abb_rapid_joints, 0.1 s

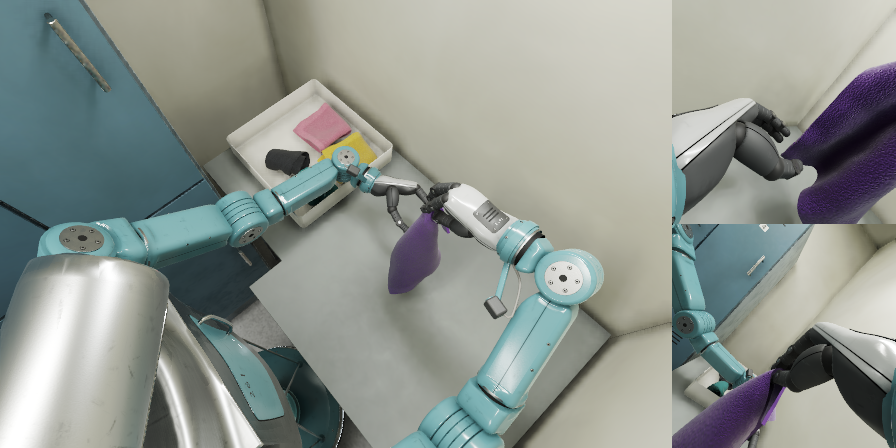R joints 67 14 -21 75 99 -83 -48, 536 -33 1181, -1 64 -77, 0 77 64, 0, tips 15 37 125, 22 48 125, 4 46 125. L joints 52 3 -9 39 90 -69 -10, 596 18 956, -35 -91 -22, -93 36 0, 41, tips 15 -19 124, 21 -75 125, 4 -75 125. Torso joints 333. Base. Camera 258 -181 1744, 23 37 -90, 76 -64 -7
T_ROB_R: MoveAbsJ [66.5,13.8,-20.6,75.1,99.5,-83.5,-47.7], vmax, fine, tool0;
T_ROB_R: g_MoveTo 0.0;
T_ROB_R: Set_thumb [15.4,37.3,124.5];
T_ROB_R: Set_index [21.5,48.2,125.0];
T_ROB_R: Set_middle [4.3,46.0,125.1];
T_ROB_L: MoveAbsJ [51.8,2.7,-9.4,38.8,90.0,-68.7,-10.3], vmax, fine, tool0;
T_ROB_L: g_MoveTo 41.3;
T_ROB_L: Set_thumb [15.0,-18.7,123.9];
T_ROB_L: Set_index [20.8,-74.9,125.4];
T_ROB_L: Set_middle [4.1,-75.1,125.0];
Set_torso [333.0];
Set_base [0.0,0.0,0.0];

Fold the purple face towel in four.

T_ROB_R: Set_thumb [18.8,67.0,110.9];
T_ROB_R: Set_index [18.7,29.4,115.2];
T_ROB_R: Set_middle [4.7,37.0,119.1];
T_ROB_L: MoveAbsJ [50.2,1.7,-9.9,41.0,89.3,-67.4,-9.4], vmax, fine, tool0;
T_ROB_L: g_MoveTo 41.1;
T_ROB_L: Set_thumb [15.1,-18.6,123.9];
T_ROB_L: Set_index [21.3,-74.9,125.3];
